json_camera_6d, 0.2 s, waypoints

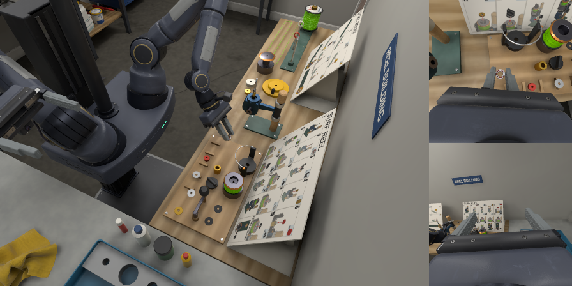R -304 -30 509, 95 28 -11, -29 77 -57, 110. L 49 -29 962, 48 77 42, -58 64 -51, 21. Base. Camera 802, 2 -61 -79
{"right": {"position": [-0.304, -0.030, 0.509], "rotation": [0.079, -0.579, -0.811, -0.291, 0.765, -0.575], "gripper": 0.110}, "left": {"position": [0.049, -0.029, 0.962], "rotation": [0.660, 0.005, -0.751, -0.582, 0.635, -0.507], "gripper": 0.021}, "base": [0.000, 0.000, 0.000]}

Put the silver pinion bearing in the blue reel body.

{"right": {"position": [-0.304, -0.030, 0.509], "rotation": [0.079, -0.580, -0.811, -0.291, 0.765, -0.575], "gripper": 0.110}, "left": {"position": [0.067, -0.082, 0.946], "rotation": [0.680, -0.018, -0.733, -0.546, 0.655, -0.522], "gripper": 0.017}, "base": [0.000, 0.000, 0.000]}
